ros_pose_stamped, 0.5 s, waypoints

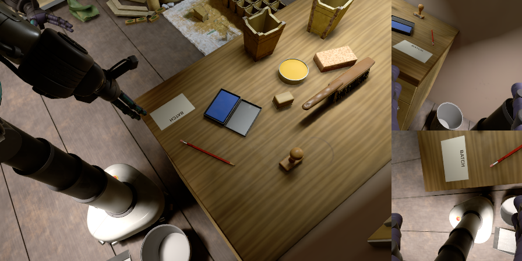R 228 -280 271, 38 14 -91, -36 -89 -28, 83, tips 0 -50 96, 8 49 97, -8 49 97. L 301 105 206, -19 -96 -19, -94 12 33, 83, tips 0 50 96, 8 -49 97, -8 -49 97. Camera 105 -571 628, 32 33 -89, 57 -82 -10
right_pose: {position: {x: 0.2280, y: -0.2799, z: 0.2713}, orientation: {x: -0.956, y: 0.206, z: -0.175, w: 0.110}}
right_gripper: {position: 0.0832}
right_thumb: {thumb_x: 0.0000, thumb_y: -0.0498, thumb_z: 0.0961}
right_index: {index_x: 0.0076, index_y: 0.0490, index_z: 0.0969}
right_middle: {middle_x: -0.0076, middle_y: 0.0490, middle_z: 0.0969}
left_pose: {position: {x: 0.3005, y: 0.1049, z: 0.2061}, orientation: {x: 0.584, y: -0.503, z: 0.313, w: 0.555}}
left_gripper: {position: 0.0832}
left_thumb: {thumb_x: 0.0000, thumb_y: 0.0500, thumb_z: 0.0960}
left_index: {index_x: 0.0076, index_y: -0.0494, index_z: 0.0967}
left_middle: {middle_x: -0.0076, middle_y: -0.0494, middle_z: 0.0967}

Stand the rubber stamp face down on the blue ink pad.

right_pose: {position: {x: 0.2284, y: -0.2798, z: 0.2256}, orientation: {x: -0.957, y: 0.206, z: -0.175, w: 0.110}}
left_pose: {position: {x: 0.3009, y: 0.1050, z: 0.1613}, orientation: {x: 0.584, y: -0.503, z: 0.313, w: 0.555}}
